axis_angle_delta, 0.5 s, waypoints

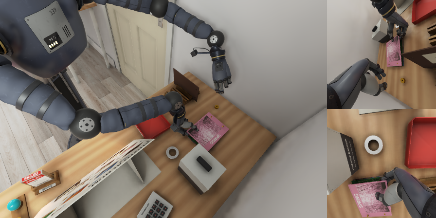R 644 58 40, 81 26 -52, -49 -20 -85, 17, tips 15 30 124, 24 63 125, 6 61 124, -10 40 66, -22 39 59. L 690 274 138, 41 7 -91, -27 96 -4, 14, tips 15 -32 124, 23 -62 125, 6 -61 125, -10 -40 66, -21 -39 59. Base. Camera 640 -339 743, -20 53 -82, 92 40 3

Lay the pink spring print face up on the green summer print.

right position: -0.4 -2.8 -0.8; rotation: -0.12 0.99 -0.09 8.9; gripper: 1.9; thumb: 0.0 0.0 0.0; index: 0.1 0.0 0.0; middle: 0.0 0.4 0.1; ring: 0.0 0.0 0.0; little: 0.0 0.0 0.0
left position: -7.5 0.1 2.9; rotation: 0.11 0.41 -0.91 19.5; gripper: 1.4; thumb: 0.0 0.0 0.0; middle: 0.0 -0.1 0.0; ring: 0.0 0.0 0.0; little: 0.1 0.0 0.0
base: 0.0 0.0 0.0
